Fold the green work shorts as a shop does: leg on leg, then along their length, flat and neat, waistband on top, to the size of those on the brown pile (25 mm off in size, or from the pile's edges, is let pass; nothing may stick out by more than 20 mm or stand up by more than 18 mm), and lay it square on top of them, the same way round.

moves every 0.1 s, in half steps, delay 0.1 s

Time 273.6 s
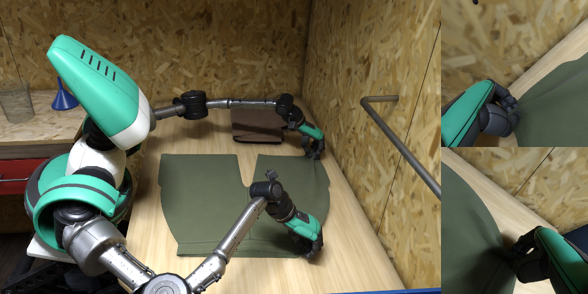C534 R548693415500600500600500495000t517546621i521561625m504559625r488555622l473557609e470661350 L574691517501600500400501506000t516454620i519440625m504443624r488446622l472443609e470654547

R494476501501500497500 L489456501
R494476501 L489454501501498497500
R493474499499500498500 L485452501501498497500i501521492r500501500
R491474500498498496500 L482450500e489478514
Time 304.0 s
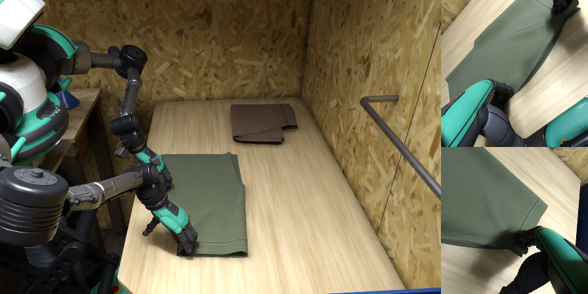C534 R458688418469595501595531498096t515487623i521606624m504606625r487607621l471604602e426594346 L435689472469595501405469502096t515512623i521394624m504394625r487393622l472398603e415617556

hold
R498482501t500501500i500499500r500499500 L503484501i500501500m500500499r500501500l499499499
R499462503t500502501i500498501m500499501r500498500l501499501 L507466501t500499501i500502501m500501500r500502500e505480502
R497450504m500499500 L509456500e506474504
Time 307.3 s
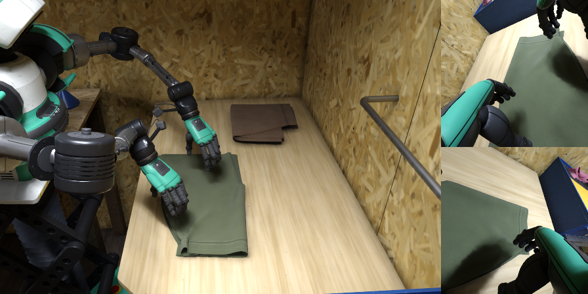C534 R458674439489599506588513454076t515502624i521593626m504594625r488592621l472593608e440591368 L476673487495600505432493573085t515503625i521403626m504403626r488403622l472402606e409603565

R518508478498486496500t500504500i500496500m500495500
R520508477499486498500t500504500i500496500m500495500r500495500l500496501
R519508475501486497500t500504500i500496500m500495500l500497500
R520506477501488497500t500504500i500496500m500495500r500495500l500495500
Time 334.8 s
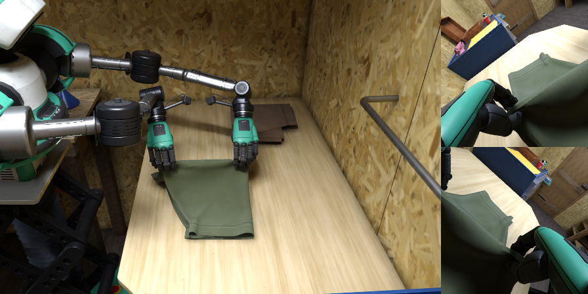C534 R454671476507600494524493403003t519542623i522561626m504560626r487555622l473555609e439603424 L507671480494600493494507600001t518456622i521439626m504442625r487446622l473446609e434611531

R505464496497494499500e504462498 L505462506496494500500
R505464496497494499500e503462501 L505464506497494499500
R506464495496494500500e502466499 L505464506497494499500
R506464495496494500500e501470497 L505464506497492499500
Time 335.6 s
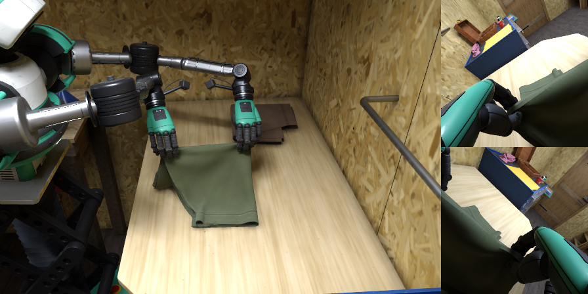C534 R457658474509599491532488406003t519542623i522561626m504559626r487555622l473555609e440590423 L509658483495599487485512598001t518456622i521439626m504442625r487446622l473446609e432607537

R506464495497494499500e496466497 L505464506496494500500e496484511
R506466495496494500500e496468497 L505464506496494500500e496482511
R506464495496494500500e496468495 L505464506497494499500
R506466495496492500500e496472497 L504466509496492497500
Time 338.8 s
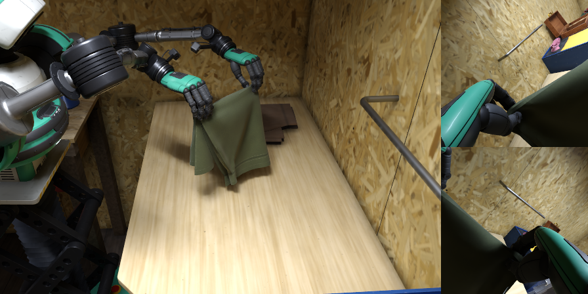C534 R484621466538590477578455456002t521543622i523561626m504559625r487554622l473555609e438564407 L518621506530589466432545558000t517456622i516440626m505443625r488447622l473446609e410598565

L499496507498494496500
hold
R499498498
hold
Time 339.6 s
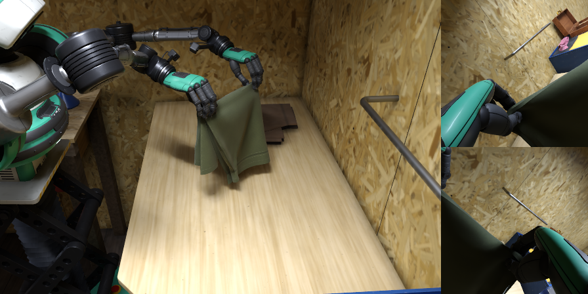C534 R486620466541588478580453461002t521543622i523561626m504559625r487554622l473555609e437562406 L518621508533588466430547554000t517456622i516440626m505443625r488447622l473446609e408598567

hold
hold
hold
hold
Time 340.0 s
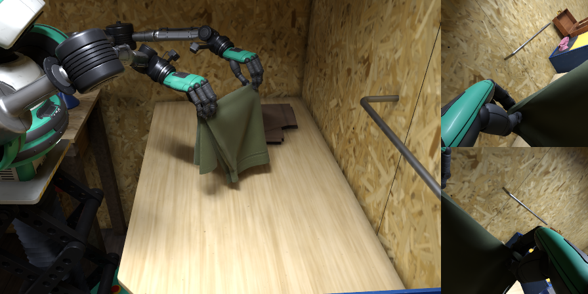C534 R486620466541588478580453461002t521543622i523561626m504559625r487554622l473555609e437562406 L518621508533588466430547554000t517456622i516440626m505443625r488447622l473446609e408598567

hold
hold
hold
hold
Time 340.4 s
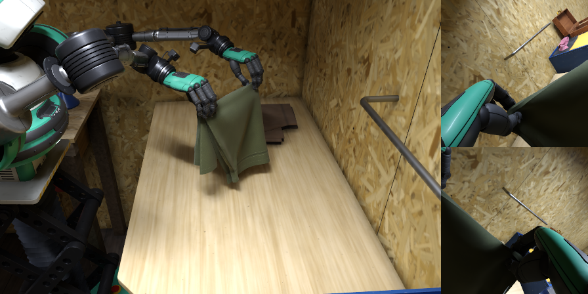C534 R486620466541588478580453461002t521543622i523561626m504559625r487554622l473555609e437562406 L518621508533588466430547554000t517456622i516440626m505443625r488447622l473446609e408598567

hold
R512498503499496498500 L504498509499494498500
R528498507498490496500 L511496519498490496500
R536498510498488496500 L514496524497488495500
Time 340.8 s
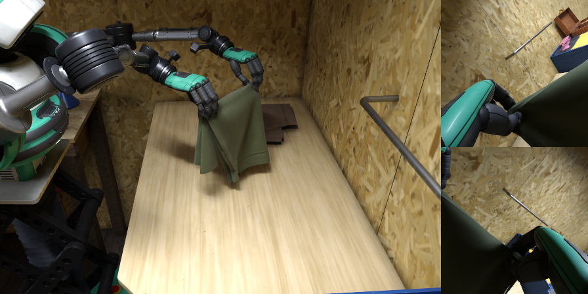C534 R487620467542588478580453462002t521543622i523561626m504559625r487554622l473555609e437562406 L518621508534588466429548553000t517456622i516440626m505443625r488447622l473446609e407598567

R536498511498486496500 L513498523497486495500e494490505
R535498512497486495500 L512498521498486496500
R534496510497486495500 L513494523498486496500
R534496510499486494500 L513498523497486495500
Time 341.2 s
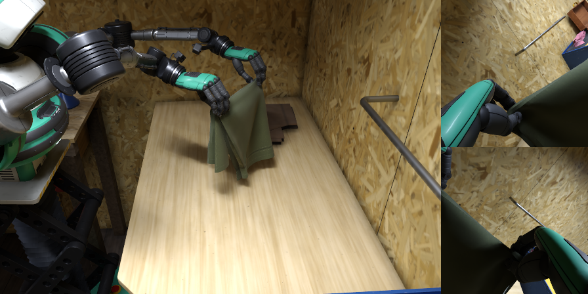C534 R496620469547586481582450472002t521543622i523561626m504559625r487554622l473555609e437562406 L522620514540586469426551544000t517456622i516440626m505443625r488447622l473446609e406597568

R536498510500488496500 L513498523497486495500
R536498510498488496500 L513498523497486495500
R535498512497486495500 L515496522498486496500
R535498512497486495500 L513498523498486496500
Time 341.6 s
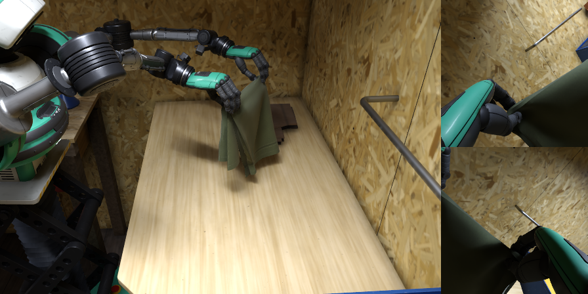C534 R503619472550585484583447480002t521543622i523561626m504559625r487554622l473555609e438563406 L525620519546584472424554536000t517456622i516440626m505443625r488447622l473446609e405596568

R536498510499486494500 L512496521497486495500
R536496510499486494500 L512498521497486495500
R536496510499486494500 L515496522497486495500
R536496510497486495500 L513498523497486495500
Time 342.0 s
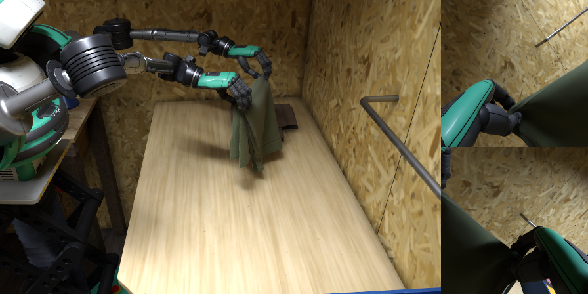C534 R510619474554583487582444488002t521543622i523561626m504559625r487554622l473555609e438564405 L528620522551582474423556529000t517456622i516440626m505443625r488447622l473446609e405595569

R533498509498488496500 L512496521498488496500
R522498505499492498500 L507496514499492498500t503473485
hold
hold
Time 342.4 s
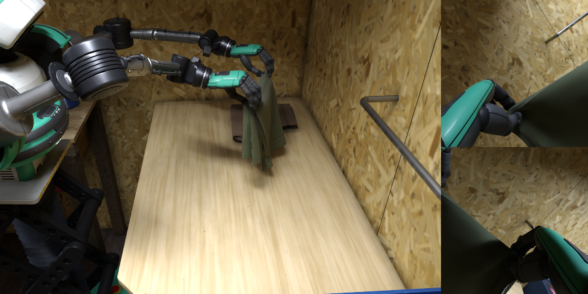C534 R516619476557582491582443496002t522543622i523561626m504559625r487554622l473555609e439566405 L531620526554581478422559521000t516456622i516440626m505443625r488447622l473446609e405595568

hold
hold
hold
R499498498
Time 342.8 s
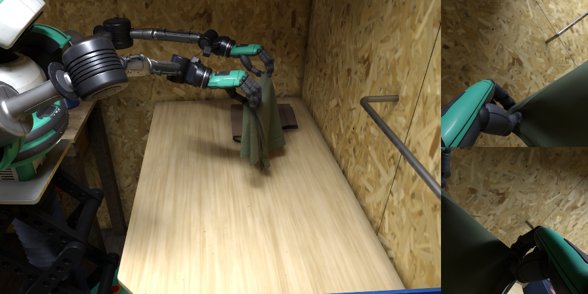C534 R516619476557582491582442496002t522543622i523561626m504559625r487554622l473555609e439566405 L531620526555581478422559521000t516456622i516440626m505443625r488447622l473446609e405595568

Re501506497 Le499502503
L498496501
R497498499e502512495 Le499514503
Re501510493 L499492503499500498500e500516504
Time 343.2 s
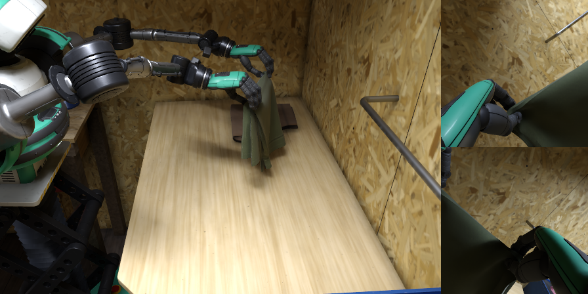C534 R516619476557582491582442496002t522543622i523561626m504559625r487554622l473555609e439567405 L531620526554581478422559521000t516456622i516440626m505443625r488447622l473446609e405595569

Re501516493 Le500524504
Re500516491 Le502524504
R499494498e502516490 L498494501e501526506
Re502520490 Le502528504
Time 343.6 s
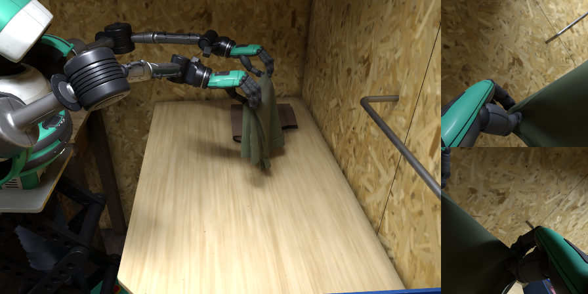C534 R516619476557582491582442496002t522543622i523561626m504559625r487554622l473555609e439570404 L531620527555581478422559521000t516456622i516440626m505443625r488447622l473446609e405599569

Re502520490 Le504530505
Re502522490 L498494501e504530505
Re502522490 Le504532505
Re502524490 Le506532504
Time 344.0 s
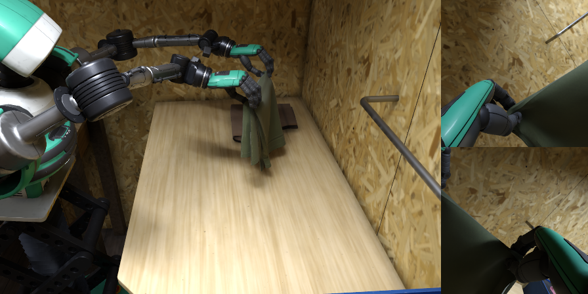C534 R516619476557582491582442496002t522543622i523561626m504559625r487554622l473555609e440574402 L531620526555581478422559521000t516456622i516440626m505443625r488447622l473446609e406605570

R498494496e502526490 Le506534504
Re504530489 Le508538503
R497496499e505530491 Le509540505
Re505530493 Le510538502
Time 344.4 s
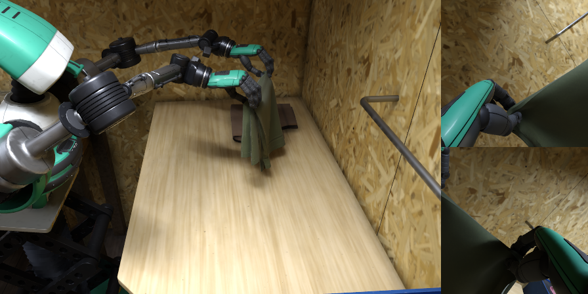C534 R516619476557582491582442496002t522543622i523561626m504559625r487554622l473555609e441580401 L531620526555581478422559521000t517456622i516440626m505443625r488447622l473446609e408613571

Re504528494 L496494502e510534502
Re504528494 Le510534502
Re505530493 Le512536501
Re505528493 Le512534501
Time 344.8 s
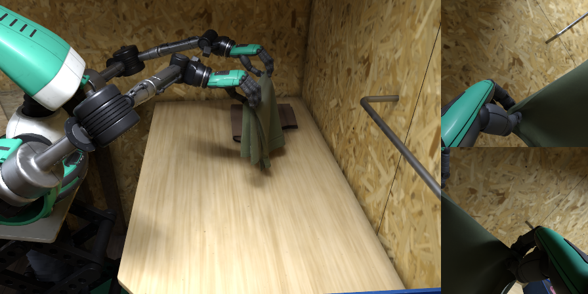C534 R516619476557582491582442496002t522543622i523561626m504559625r487554622l473555609e442586399 L531619527555581478422559521000t517456622i516440626m505443625r488447622l473446609e410620571

Re505526496 L498496501e512530501
Re505528496 Le513530500
R496498497e505530496 Le513532500
R498500496e505534496 Le517536498
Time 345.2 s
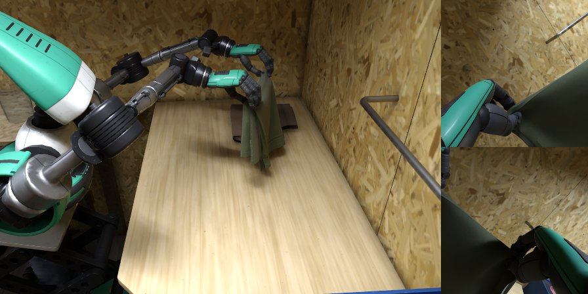C534 R516619476557581491581442496002t522543622i523561626m504559625r487554622l473555609e443592399 L531619527555581478422559521000t517456622i516440626m505443625r488447622l473446609e412627571

Re507538497 L498498501e520540499
Re508536498 Le519538498
R499496498e504528500 Le517528498
Re502520499 Le513520498
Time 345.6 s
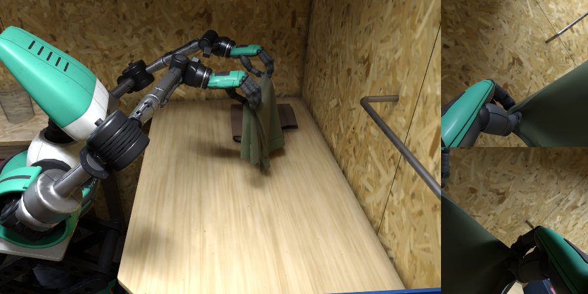C534 R517619476557582491582442496002t522543622i523561626m504559625r487554622l473555609e445600398 L531620526555581477422559521000t517456622i516440626m505443625r488447622l473446609e416635571

R497500499e502518499 L496498502e511516499
Re502512499 L498498501e506512499
Le506510499
hold
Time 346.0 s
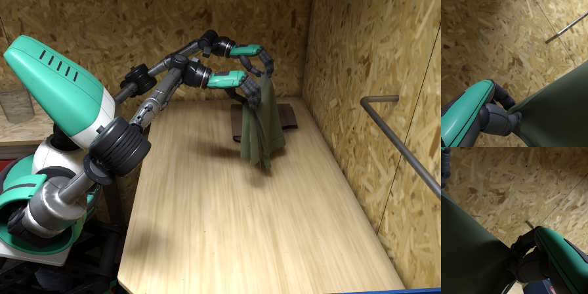C534 R516619476557581491581442496002t522543622i523561626m504559625r487554622l473555609e445603399 L531620526555581478422559521000t517456622i516440626m505443625r488447622l473446609e419639571

hold
hold
hold
hold
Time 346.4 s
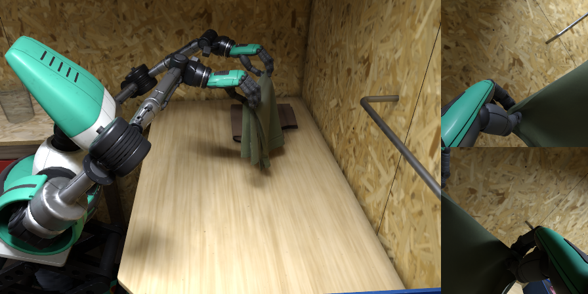C534 R516619476557581491581442496002t522543622i523561626m504559625r487554622l473555609e445604399 L531619526555580478422559521000t517456622i516440626m505443625r488447622l473446609e419639571

hold
hold
hold
B501500501
B502501503
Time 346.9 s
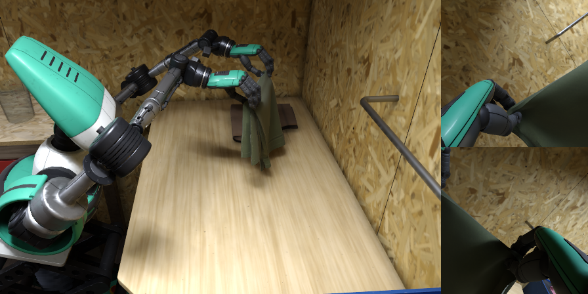C534 R516619476557581491581442496002t522543622i523561626m504559625r487554622l473555609e445604399 L531619526555580478422559521000t517456622i516440626m505443625r488447622l473446609e419639571

B503502505
B504502506
B505502508
B507503509
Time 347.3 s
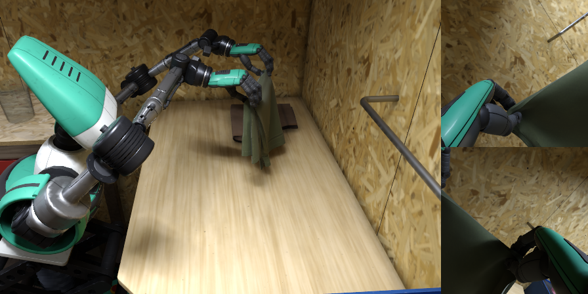C534 R517619479558581492581442497002t522543622i523561626m504559625r487554622l473555609e447604400 L531619529555580478422559520000t517456622i516440626m505443625r488447622l473446609e419639572

B508504510
B508504511
B508504513
B509504514
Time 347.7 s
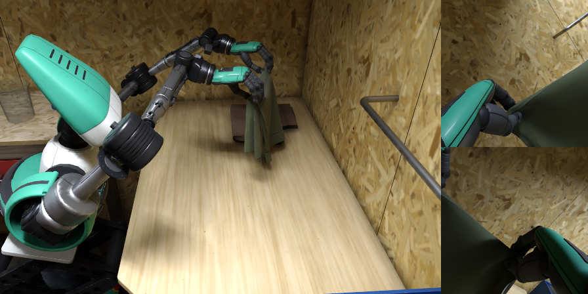C534 R519619484558581493582442498002t522543622i523561626m504559625r487554622l473555609e451604404 L532619534556580480421559519000t517456622i516440626m505443625r488447622l473446609e418639575

B510504514
B510504514
B510505514
B510505514
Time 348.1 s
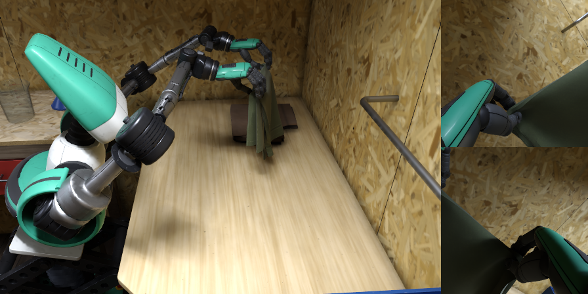C534 R522619493558581496581442502002t522543622i523561626m504559625r487554622l473555609e457604410 L532619544557580482421559515000t517456622i516440626m505443625r488447622l473446609e417639579

B510505514
B510504514
B509504513
B508504512
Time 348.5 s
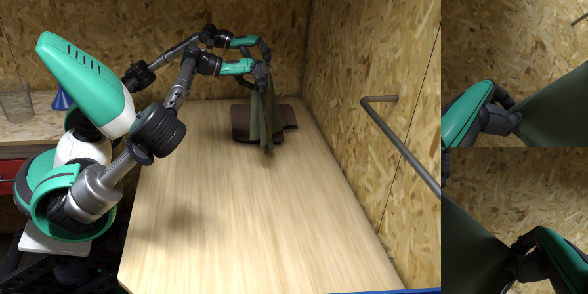C534 R523619500558581498581442505002t522543622i523561626m504559625r487554622l473555609e462604416 L532620552557580484420559512000t517456622i516440626m505443625r488447622l473446609e416639583

B508504511
B507503510
B506503509
B505502507
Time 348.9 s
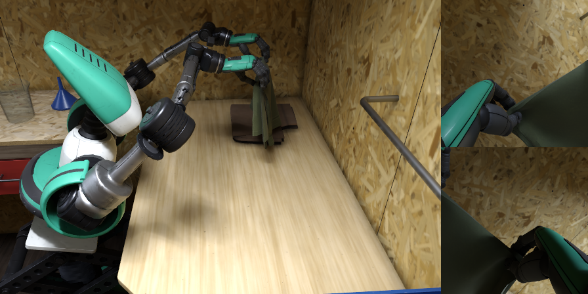C534 R525619508558581500581442508002t522543622i523561626m504559625r487553622l473555609e467604421 L532620560558580486420559509000t517456622i516440626m505443625r488447622l473446609e414639587

B504502506
B502501504
hold
hold
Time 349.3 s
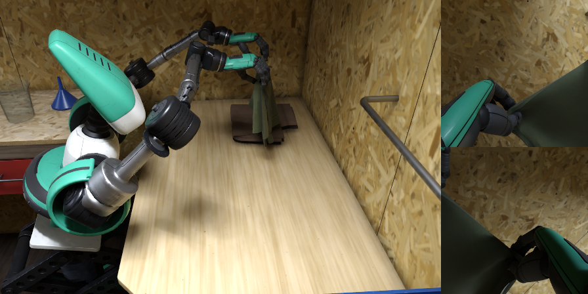C534 R526619512558581501581442509002t522543622i523561626m504559625r487553622l473555609e469604424 L531620564558581487420559508000t517456622i516440626m505443625r488447622l473446609e413639589

hold
hold
hold
R498498501 L498498501
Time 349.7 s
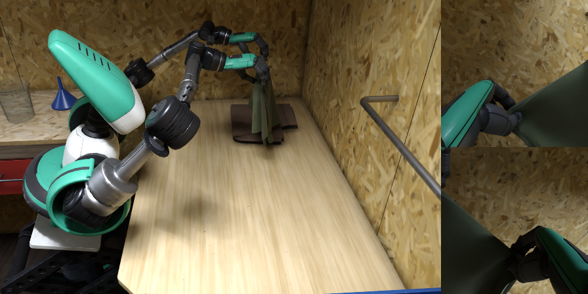C534 R526619512558581501581442510002t522543622i523561626m504559625r487553622l473555609e469604424 L531620564558580487420559508000t517456622i516440626m505443625r488447622l473446609e413639589

hold
R499498498
hold
hold
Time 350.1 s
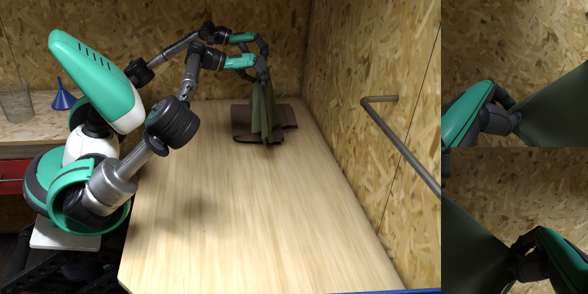C534 R526619512558581501581442509002t522543622i523561626m504559625r487553622l473555609e469604424 L531619564558580487420559508000t517456622i516440626m505443625r488447622l473446609e413639589

hold
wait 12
B501500501
B503500503
B505499506
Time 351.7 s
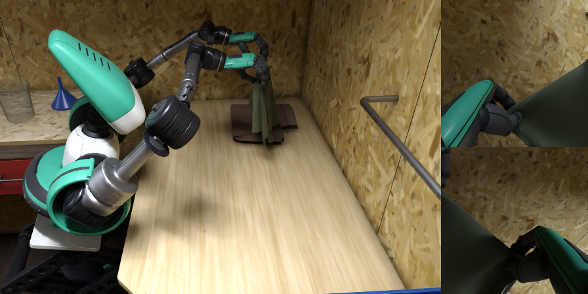C534 R526619512558581501581442510002t522543622i523561626m504559625r487553622l473555609e469604424 L531619564558580487420559508000t517456622i516440626m505443625r488447622l473446609e413639589

R500500500 L500500500 B507499508
B509499509
B510500510
B510499510
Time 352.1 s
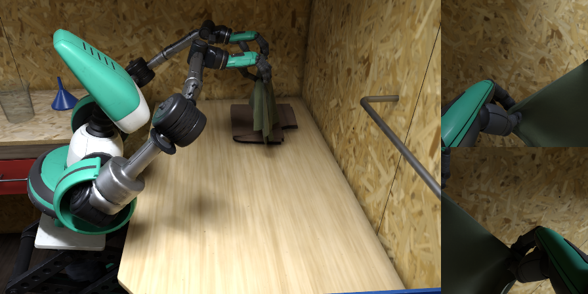C534 R527619516558581502581442511002t522543622i523561626m504558625r487553622l473555609e472604426 L532619568558580489420559506000t517456622i516440626m505443625r488447622l473446609e414639590

B508499509
B506499507
hold
hold
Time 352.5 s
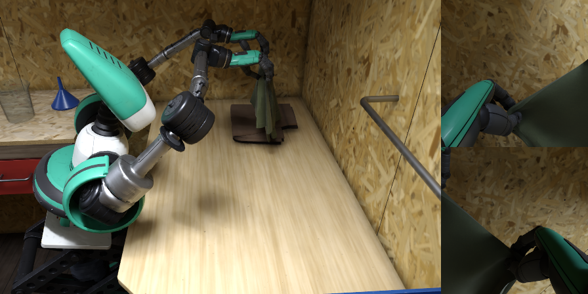C534 R529619520558581503581442513002t522543622i523561626m504558625r487553622l473555609e476604429 L533620572558581490419559504000t516456622i516440626m505443625r488447622l473446609e414639591

hold
hold
hold
hold
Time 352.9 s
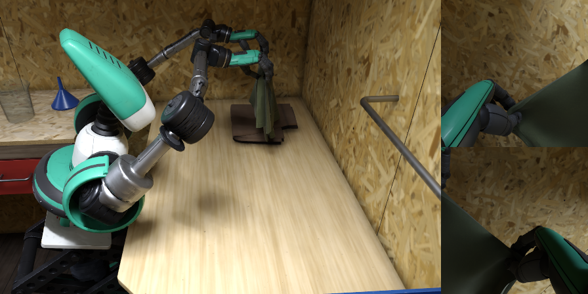C534 R529619520558581504580442513002t522543622i523561626m504558625r487553622l473555609e477604429 L532620572558581490419559504000t516456622i516440626m505443625r488447622l473446609e414639591

hold
hold
hold
hold
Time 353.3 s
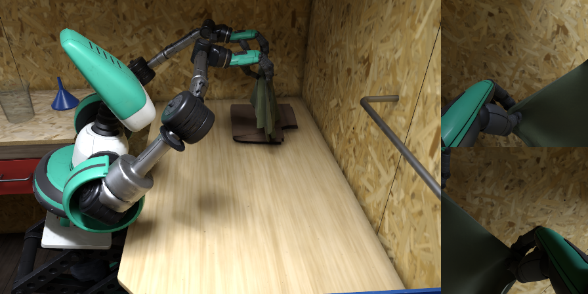C534 R529619520558581504580442513002t522543622i523561626m504558625r487553622l473555609e477604429 L532620572558581490419559504000t516456622i516440626m505443625r488447622l473446609e414639591

hold
hold
hold
hold
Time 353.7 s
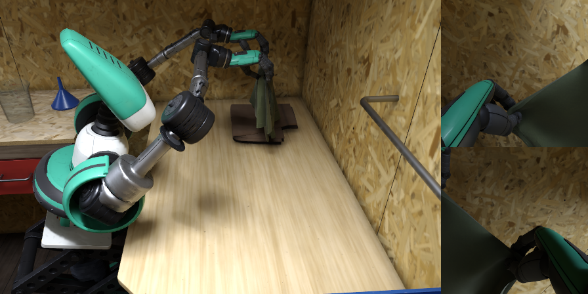C534 R529619520558581504580442513002t522543622i523561626m504558625r487553622l473555609e477604429 L533620572558581490419559504000t516456622i516440626m505443625r488447622l473446609e414639591

hold
hold
hold
hold
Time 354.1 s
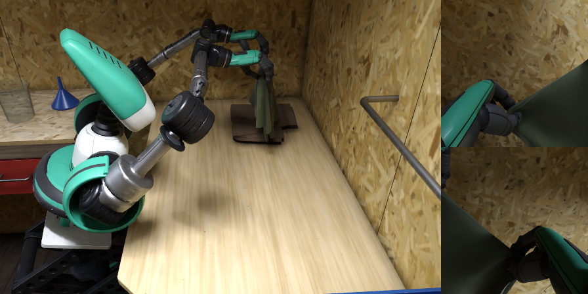C534 R529619520558581504580442513002t522543622i523561626m504558625r487553622l473555609e477604429 L532620572558581490419559504000t516456622i516440626m505443625r488447622l473446609e414639591

hold
hold
hold
hold
hold
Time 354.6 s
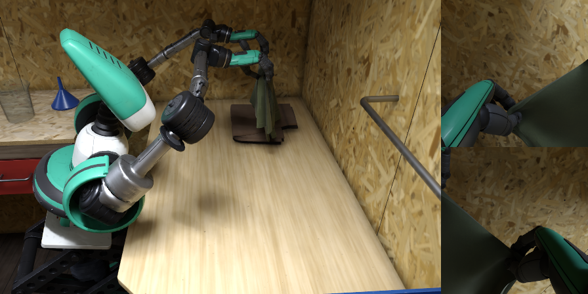C534 R529619520558581504580442513002t522543622i523561626m504558625r487553622l473555609e477604429 L532620572558581490419559504000t516456622i516440626m505443625r488447622l473446609e414639591

hold
hold
hold
hold
hold
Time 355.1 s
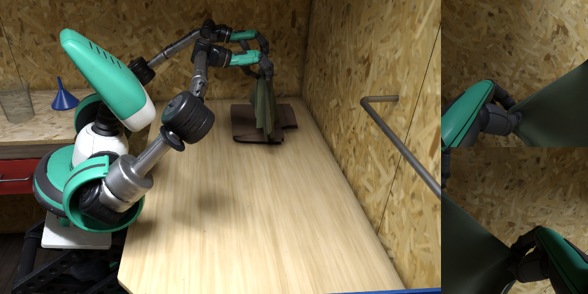C534 R529619520558581504580442513002t522543622i523561626m504558625r487553622l473555609e477604429 L532620572558581490419559504000t516456622i516440626m505443625r488447622l473446609e414639591

hold
hold
hold
hold
hold
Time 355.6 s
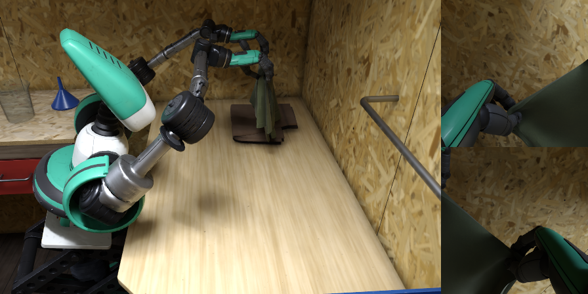C534 R529619520558581504580442513002t522543622i523561626m504558625r487553622l473555609e477604429 L532620572558581490419559504000t516456622i516440626m505443625r488447622l473446609e414639591

hold
hold
hold
hold
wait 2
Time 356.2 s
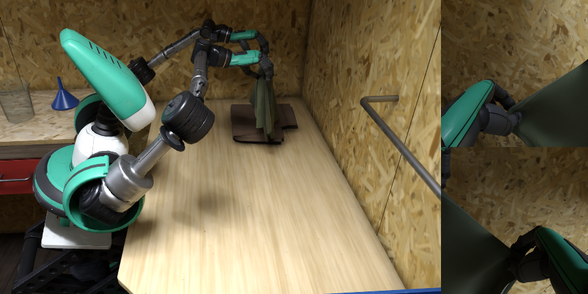C534 R529619520558581504580442513002t522543622i523561626m504558625r487553622l473555609e477604429 L532620572558581490419559504000t516456622i516440626m505443625r488447622l473446609e414639591

hold
hold
hold
R510500511501498497500 L508498512501498497500
R518500523504494494500 L516500524499498494500
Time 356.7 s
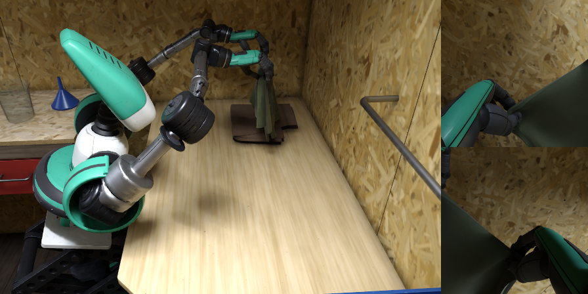C534 R529619520558581504580442513002t522543622i523561626m504558625r487553622l473555609e477604429 L533620572559580490419559504000t517456622i516440626m505443625r488447622l473446609e414639591

R524502531505492493500 L519500531498498492500
R525500530505492493500 L520500533498498492500
R525498528505492493500 L519498531501498493500
R524498526505490493500 L519498531501498493500
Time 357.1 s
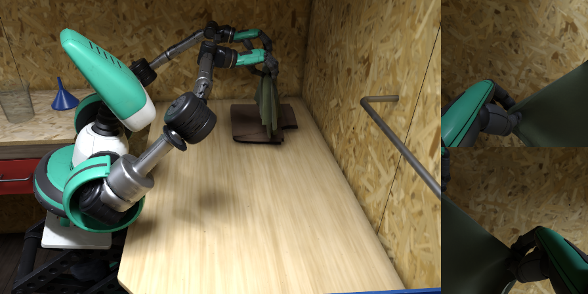C534 R535619526561579509577438516002t522543622i523561626m504558625r487553622l473555609e478606432 L537620578562577490422563503000t516456622i516440626m505443625r488447622l473446609e415640591

R525500528505490493500 L519498531500496491500
R525500528507492492500 L519500531500496491500
R525500528507492492500 L519500531501498493500
R525500528505492493500 L519498531499498494500
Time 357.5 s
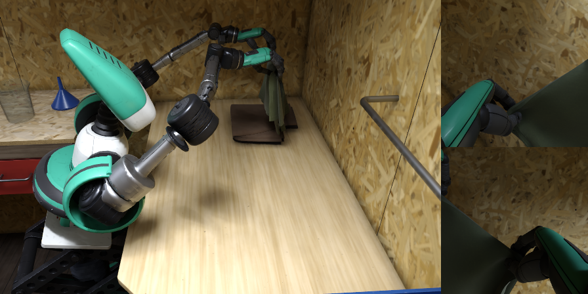C534 R540619533564575516573434517002t522543622i523561626m504558625r487553622l473555609e479608435 L542620585567574492426567502000t517456622i516440626m505443625r488447622l473446609e417641590

R525500528505492493500 L519498531498498492500
R525500528505492493500 L519498531500496491500
R523500529506492490500 L519500531500496491500
R525498528506492490500e510526517 L519500531500498491500
